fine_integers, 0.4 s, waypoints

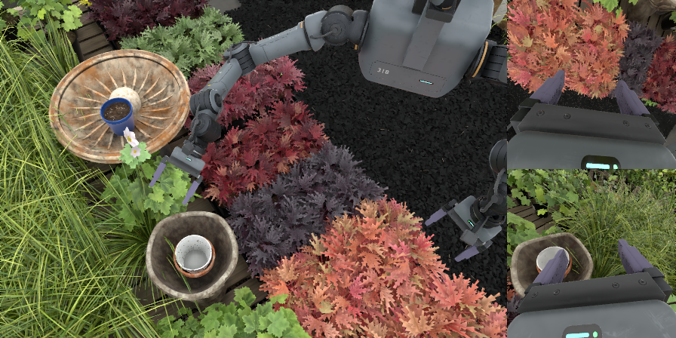R 675 -549 1180, 89 -20 -41, -3 -92 39, 94. L 608 176 1293, 14 -24 -96, -58 -80 12, 94. Camera 1124 -131 2287, -47 -17 -87, -34 94 0
67540,-54867,117959,23571,2589,14556,9400,60770,17563,129312,27996,-8823,3053,9400

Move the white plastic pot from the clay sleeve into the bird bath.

73235,-45227,108595,25398,-1784,12045,9400,60764,17573,129297,27994,-8809,3055,9400
